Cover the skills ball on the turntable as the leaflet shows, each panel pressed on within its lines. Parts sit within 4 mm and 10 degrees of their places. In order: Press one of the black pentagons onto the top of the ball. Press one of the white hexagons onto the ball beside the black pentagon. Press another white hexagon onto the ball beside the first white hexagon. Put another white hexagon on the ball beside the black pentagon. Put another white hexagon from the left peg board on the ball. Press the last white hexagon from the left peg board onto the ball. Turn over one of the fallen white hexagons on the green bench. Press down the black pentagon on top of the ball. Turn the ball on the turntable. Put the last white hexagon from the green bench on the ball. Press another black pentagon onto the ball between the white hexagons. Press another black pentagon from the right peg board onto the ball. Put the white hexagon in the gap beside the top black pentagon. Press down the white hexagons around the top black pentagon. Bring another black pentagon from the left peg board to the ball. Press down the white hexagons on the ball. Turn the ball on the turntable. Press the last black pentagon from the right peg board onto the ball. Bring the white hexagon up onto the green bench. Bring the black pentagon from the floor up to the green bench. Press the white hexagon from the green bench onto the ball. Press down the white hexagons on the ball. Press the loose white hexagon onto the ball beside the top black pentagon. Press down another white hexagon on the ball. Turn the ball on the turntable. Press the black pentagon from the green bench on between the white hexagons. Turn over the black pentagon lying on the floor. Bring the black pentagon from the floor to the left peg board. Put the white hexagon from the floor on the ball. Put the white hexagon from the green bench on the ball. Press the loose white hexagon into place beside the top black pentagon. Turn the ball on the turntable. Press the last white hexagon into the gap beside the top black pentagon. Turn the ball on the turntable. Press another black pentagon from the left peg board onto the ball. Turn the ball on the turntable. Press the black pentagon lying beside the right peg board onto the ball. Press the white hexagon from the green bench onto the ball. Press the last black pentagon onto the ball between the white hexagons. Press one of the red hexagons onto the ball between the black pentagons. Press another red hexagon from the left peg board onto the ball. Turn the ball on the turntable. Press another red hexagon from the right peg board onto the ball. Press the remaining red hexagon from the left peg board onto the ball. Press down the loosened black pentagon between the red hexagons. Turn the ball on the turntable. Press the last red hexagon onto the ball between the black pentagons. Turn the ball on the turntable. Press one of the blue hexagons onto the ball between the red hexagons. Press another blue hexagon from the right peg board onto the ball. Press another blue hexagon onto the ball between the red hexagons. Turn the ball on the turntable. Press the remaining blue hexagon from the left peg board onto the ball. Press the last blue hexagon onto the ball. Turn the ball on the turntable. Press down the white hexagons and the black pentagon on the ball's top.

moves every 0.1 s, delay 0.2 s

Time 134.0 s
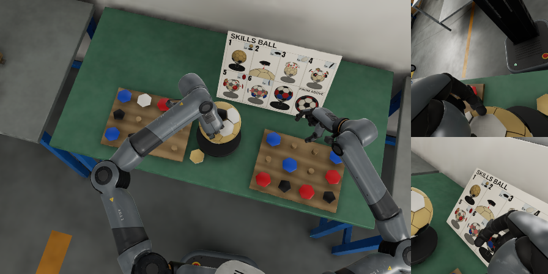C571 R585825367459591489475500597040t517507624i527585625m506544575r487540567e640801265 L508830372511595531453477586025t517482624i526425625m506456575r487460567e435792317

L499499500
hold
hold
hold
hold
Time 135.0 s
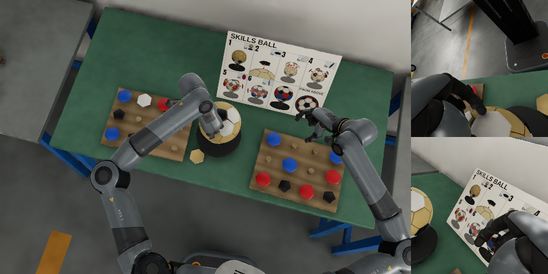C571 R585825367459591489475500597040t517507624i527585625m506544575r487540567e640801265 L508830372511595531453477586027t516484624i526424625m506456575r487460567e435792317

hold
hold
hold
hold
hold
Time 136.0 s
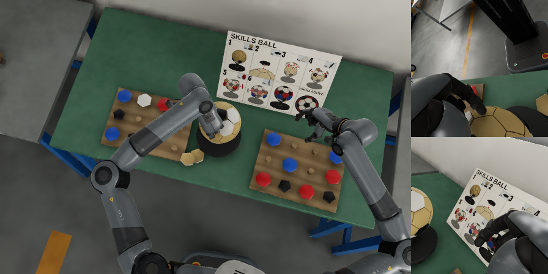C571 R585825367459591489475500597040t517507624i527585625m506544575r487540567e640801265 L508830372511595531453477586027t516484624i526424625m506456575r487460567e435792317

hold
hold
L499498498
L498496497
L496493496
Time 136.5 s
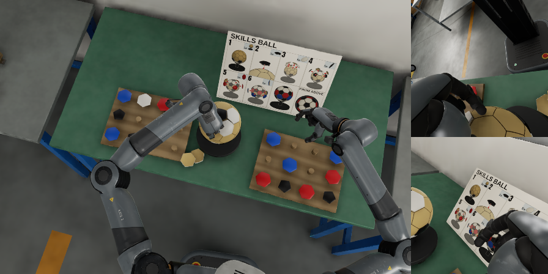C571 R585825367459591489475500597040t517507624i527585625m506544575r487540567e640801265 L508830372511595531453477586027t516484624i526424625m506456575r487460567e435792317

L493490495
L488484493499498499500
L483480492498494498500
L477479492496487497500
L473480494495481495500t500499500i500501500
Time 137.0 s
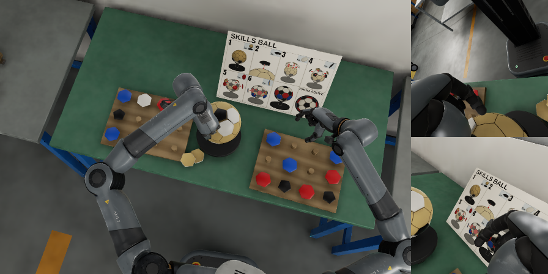C571 R586825367459591489475500597040t517507624i527585625m506544575r487540567e640801265 L504824369511595530451479585027t516484624i526424625m506456575r487460567e431790315

L473483498494478494500t500498500
L473488501493475494500e476493481
L473492503493474493500e476493479
L473496504494475493500e477496478
L473498506494475494500e480498479
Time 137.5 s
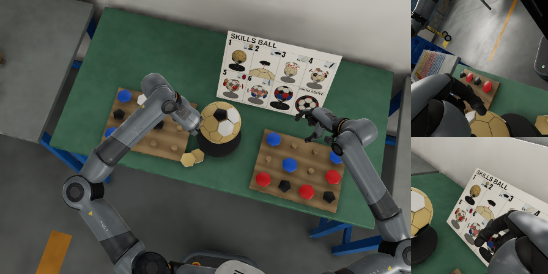C571 R585825367459591489475500597040t517507624i527585625m506544575r487540567e640801265 L489815367509597524420493560025t517482624i526425625m506456575r487460567e418787306

L472500509494475494500e482495478
L471504511494475493500
L471506512494475493500
L472508513494475494500
L472510514494475494500
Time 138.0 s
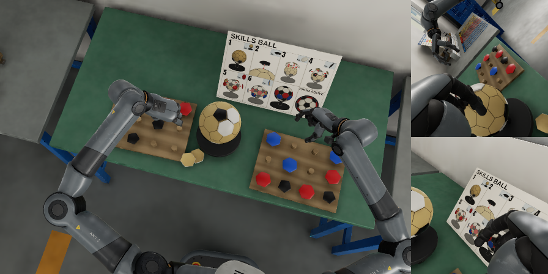C571 R585825367459591489475500597040t517507624i527585625m506544575r487540567e640801265 L474815372511598517402509516024t517482624i526425625m506456575r487460567e407785294

L472512515494475493500
L473514516494475493500
L474516517494475494500
L474518518494475494500
L475519519494475494500
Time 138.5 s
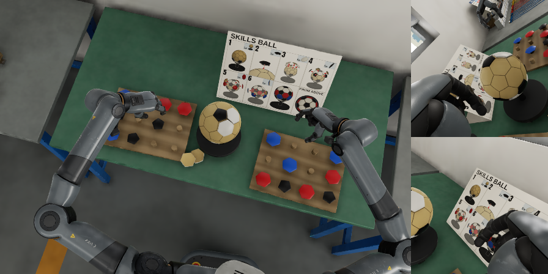C571 R585825367459591489475500597040t517507624i527585625m506544575r487540567e640801265 L459822380517598511408520467024t517482624i526425625m506456575r487460567e402784286

L476521519494475494500e498500496
L477522519495475494500e499498499
L478522519495475494500e499502499
L480524519494475494500e501504503
L482525520494475494500e502506504
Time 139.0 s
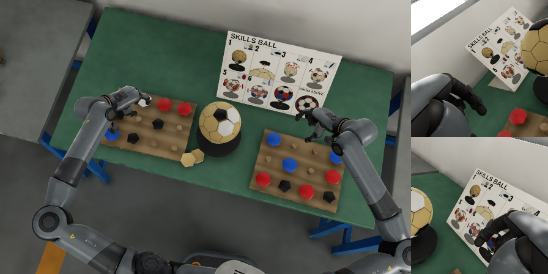C571 R585825367459591489475500597040t517507624i527585625m506544575r487540567e640801265 L446833391524597508437522426024t517482624i526425625m506456575r487460567e400785283

L485525520495475494500e503506507
L487526519495475494500e504505508
L489524517495476495500e504508509
L492523516495477495500e505508510
L494524515495478495500
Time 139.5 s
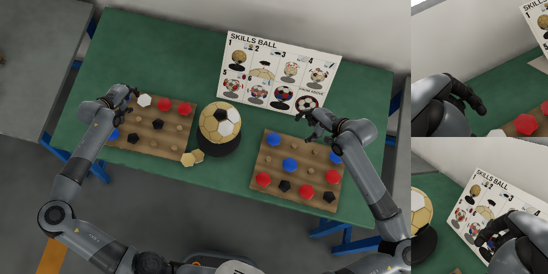C571 R585825367459591489475500597040t517507624i527585625m506544575r487540567e640802265 L437847402531594509481516403024t517482624i526425625m506456575r487460567e402788286

L496524515495478495500
L499524514495478495500
L500524513495478495500
L502524513495478495500
L504523512496480496500
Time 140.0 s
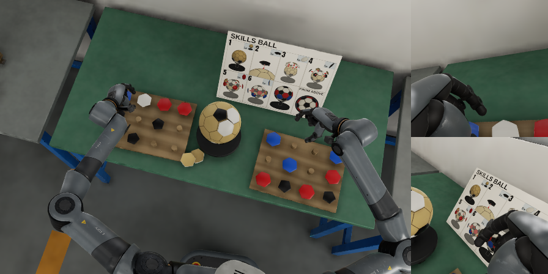C571 R585825367459591489475500597040t517507624i527585625m506544575r487540567e640801265 L434860410536592513524504403024t517482624i526425625m506456575r487460567e405794292

L506522510497484497500
L508521509497488497500
L508516507498493498500
L506511504500497500500
L503506501
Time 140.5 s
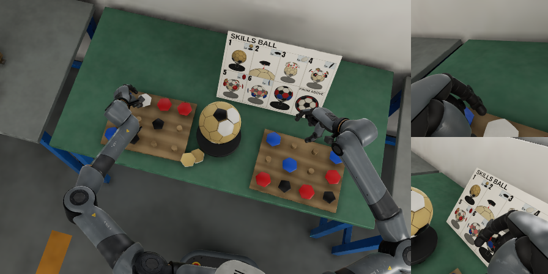C571 R585825367459591489475500597040t517507624i527585625m506544575r487540567e640801265 L437872416538591517552494415024t517482624i526425625m506456575r487460567e412804299

L501502500500499500500
hold
hold
L504504503
L507508505500499500500
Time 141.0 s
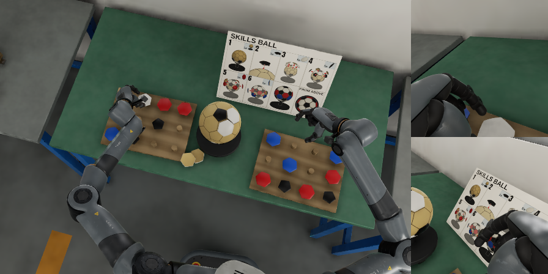C571 R585825367459591489475500597040t517507624i527585625m506544575r487540567e640801265 L438874416538591518554494416024t517482624i526425625m506456575r487460567e414806300

L507510505e508504507
L505509505
L503506503
L501506500
L500505500
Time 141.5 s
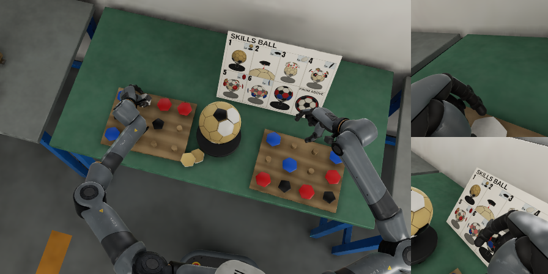C571 R585825367459591489475500597040t517507624i527585625m506544575r487540567e640801265 L441878419538591518555494416024t517482624i526425625m506456575r487460567e417808303

L500504500
hold
hold
Lt500497500i500504500
hold
Lt501490498i499511498m500500498r500500498
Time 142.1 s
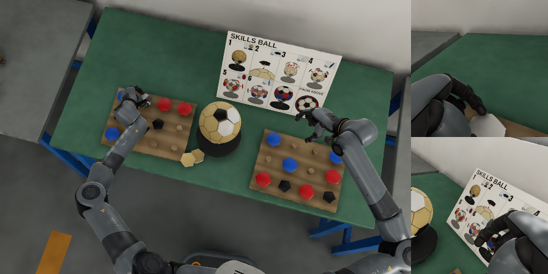C571 R585825367459591489475500597040t517507624i527585625m506544575r487540567e640801265 L441880419538591519555494416024t517482624i526425625m506456575r487460567e418810303

Lt501482496i498518495m500500497r500500497
Lt501480496i498519495
Lm500500497r500500497
Li499518495m500500497r500500497
Lt502484497i499515496m500500497
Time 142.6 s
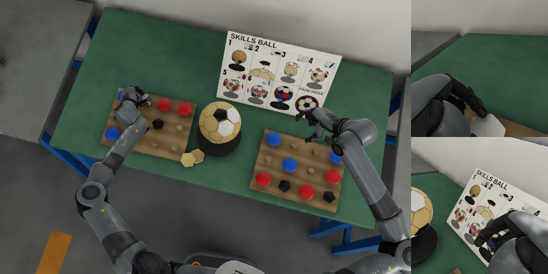C571 R585825367459591489475500597040t517507624i527585625m506544575r487540567e640801265 L441880419538591519555494416020t516479623i526429625m506456572r487460564e418809303

Lt502489498i499511497m500500497r500500497
Lt501493499i499507498m500500497
L499500500t501495499i499505499m500500497r500499497
L500498500t501496499i500504499r500499499
L500495500t501495499i500505499r500499500
L500492500m500500501
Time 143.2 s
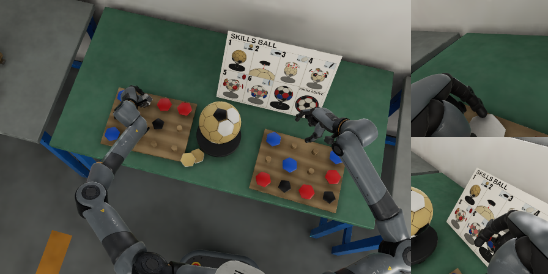C571 R585825367459591489475500597040t517507624i527585625m506544575r487540567e640801265 L441880419538591519555494416020t516479624i526429625m506456567r487459559e418809303

L501489499t501496499
L502487498501500500500t501495499
L502485496501500499500
L503484494501501498500t501494500i500506499m500500499
L505481491503501497500t501493499r500499499
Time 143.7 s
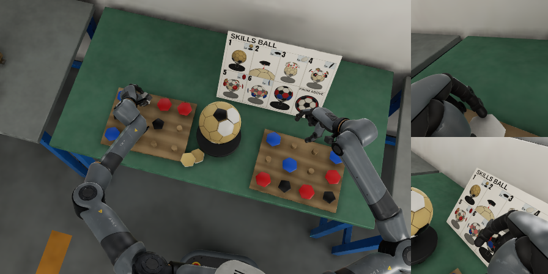C571 R585825367459591489475500597040t517507624i527585625m506544575r487540567e640801265 L442875419538591519555495416020t516479623i526429625m506456567r487458559e416807302

L507479489504501496500
L509478486504502496500t501494499m500499499
L511478484504502496500t501495499i500505499
L512479483504502496500t501494499i499506499
L513480482504502496500i499507498e487486484
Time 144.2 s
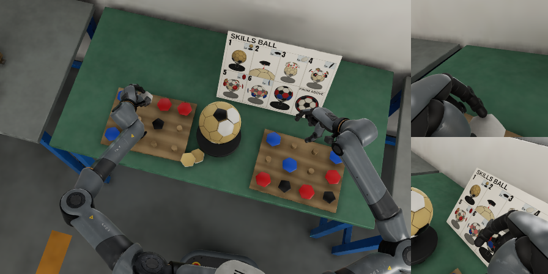C571 R585825367459591489475500597040t517507624i527585625m506544575r487540567e640801265 L445865413543587524553497415020t516479623i526429625m506456566r487458558e409803296

L513481481503502495500t501493499
L514481481503503495500t501492499i499508498m500500499r500500499
L515482481503502496500t501489498i499510498
L515483481504502496500t502486497i499513497
L516484480504502496500t502487497m500500499r500500499
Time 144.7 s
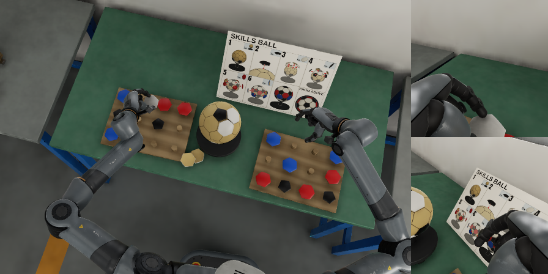C571 R585825367459591489475500597040t517507624i527585625m506544575r487540567e640801265 L452853404550582528550499413020t516479624i526429625m506455565r487458558e402796287

L516485480503502497500t502488498i499512497
L516485480503502497500t502491499i499509498
L517485480503502496500i499510498
L518486480503502496500t502492498i499508498
L518487481504502496500t502494499i500506499
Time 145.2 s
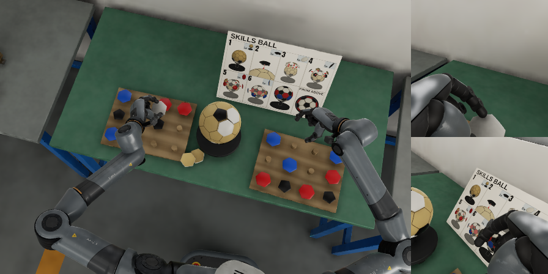C571 R585825367459591489475500597040t517507624i527585625m506544575r487540567e640801265 L461844393556576532547502412020t515479623i526429625m506455564r486458557e398792279

L518488481504502496500t502495499i500504499m500500501r500500501
L519488480503502496500t502496499m500501503r500501502
L520488481503502496500i500503499r500501503
L521489481504502496500i500504499m500501503
L521490482504502496500t501493499i500506499m500500501
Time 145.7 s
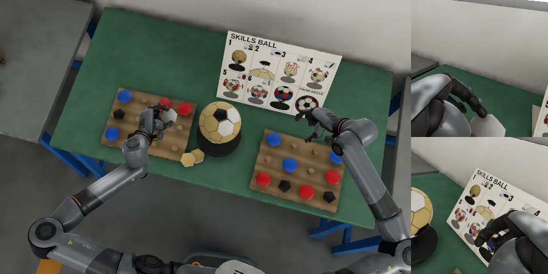C571 R585825367459591489475500597040t517507624i527585625m506544575r487540567e640801265 L471836382562569536545505411020t516479623i526429625m506455565r487458557e396789273

L522491482504503495500t501491499i500509498m500499499r500499499
L523491483504503495500t501492499i500508498m500499498r500499498
L524493485505502495500t501491499i499509498m500500498e499509501
L525495488505502495500t501492499i499508499m500500498r500500498e501515505
L525496490505503495500e502520506
